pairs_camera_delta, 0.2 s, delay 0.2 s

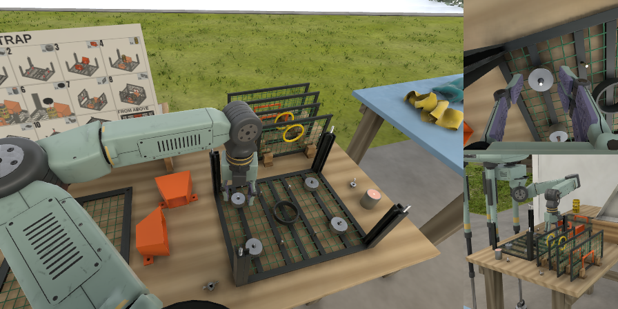R 18 113 615, 0 72 70, 100 2 -2, 54. Base. Head -24 44. Camera 548, 0 -72 -69

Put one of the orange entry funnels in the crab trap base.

position x=-8 y=-73 z=-74 rotation rx=-0.3 ry=-0.7 rz=-0.6 | base forward=+0 left=+0 turn_left=+0.0 | head pan=-0.1 tilt=+0.0
